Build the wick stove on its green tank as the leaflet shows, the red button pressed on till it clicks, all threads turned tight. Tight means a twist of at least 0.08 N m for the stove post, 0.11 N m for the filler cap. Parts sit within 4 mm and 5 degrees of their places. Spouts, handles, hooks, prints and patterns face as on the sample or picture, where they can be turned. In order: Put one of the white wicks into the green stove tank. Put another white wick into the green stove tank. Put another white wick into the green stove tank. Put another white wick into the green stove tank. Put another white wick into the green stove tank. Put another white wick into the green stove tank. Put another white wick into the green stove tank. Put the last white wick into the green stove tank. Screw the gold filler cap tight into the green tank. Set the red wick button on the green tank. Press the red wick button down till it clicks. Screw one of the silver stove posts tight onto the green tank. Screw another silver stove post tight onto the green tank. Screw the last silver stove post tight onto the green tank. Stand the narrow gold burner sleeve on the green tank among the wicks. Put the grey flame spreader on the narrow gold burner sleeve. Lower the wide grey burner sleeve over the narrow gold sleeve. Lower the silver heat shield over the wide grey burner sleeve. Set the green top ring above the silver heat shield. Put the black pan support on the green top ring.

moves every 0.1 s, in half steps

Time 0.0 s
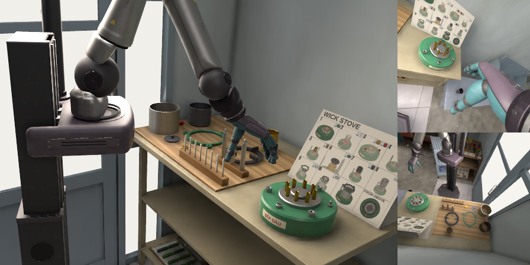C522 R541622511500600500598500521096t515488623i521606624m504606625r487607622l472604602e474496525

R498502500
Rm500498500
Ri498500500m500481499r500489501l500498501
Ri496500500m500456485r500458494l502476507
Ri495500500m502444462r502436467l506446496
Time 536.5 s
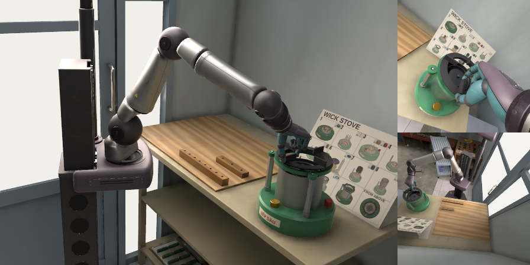C522 R579636550511599508582487555026t515518624i515574625m506545563r490542556l478541551e485561576

R496514501
R498514502
R498512500
hold
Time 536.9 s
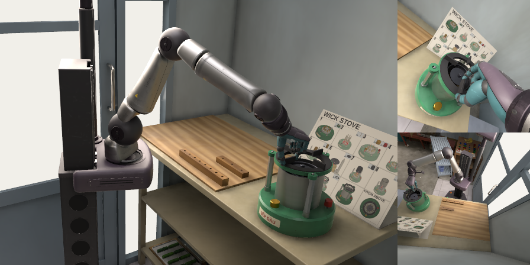C522 R579639550511599508582486555026t515518624i515574625m506545563r490542556l478541551e485562575

R498504500
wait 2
Rt501512498i501488498r500501500
Rt500502500i500498500r500501500
R498502500t500498500i500502500r500499500
R498498500t500496500i500503500r500499500
R498488500t500492500i500507500m500500502r500499501l500499501
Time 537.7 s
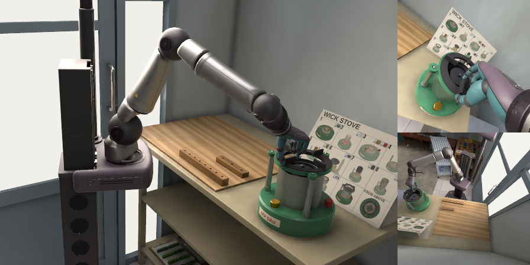C522 R579639550511599508582486555030t515516624i515577625m506545563r490541556l478541551e485562575

R496474501t500491500i500508500m500499506r500498503l501498503
R492452500t500495500i500505500r500499506l501498505
R485436503m500500506
R464426507t500501500m500500506r500500503
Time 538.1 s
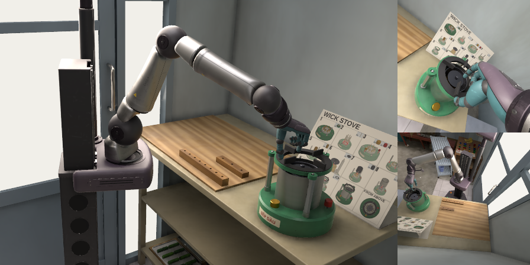C522 R578631550512599508582486555039t515509624i515584626m506544570r490540562l479539556e483560576

R445424512r500500502l500500502
R434430514m500500503r500500502
R435444512r500500502l500500502
R449462510m500500501r500500502
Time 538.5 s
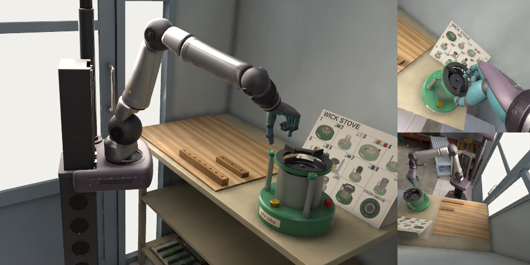C522 R569620552512599508582486555038t515510624i515584626m506544574r490540564l478539558e474556580

R466478506r500500502l501500502
R481488502r500500502
hold
hold
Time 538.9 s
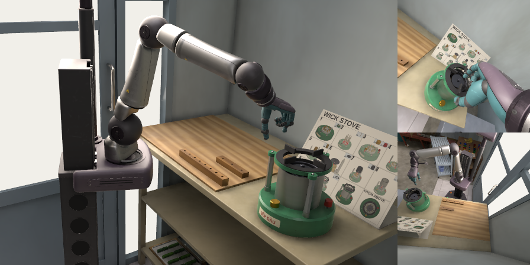C522 R566618552512599508582486555038t515510624i515584626m506544574r490540566l479539559e470555581

hold
hold
hold
R498502502
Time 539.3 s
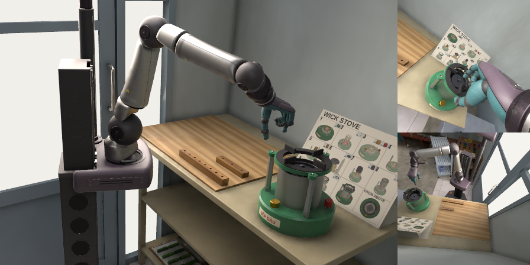C522 R566618552512599508582486555038t515510624i515584626m506544574r490540566l479539559e470555581

hold
hold
hold
hold
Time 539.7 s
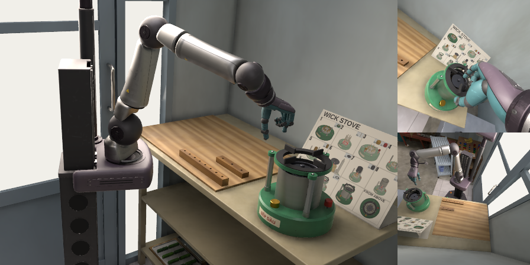C522 R566618552512599508582486555038t515510624i515584626m506544574r490540566l479539559e470555581

done
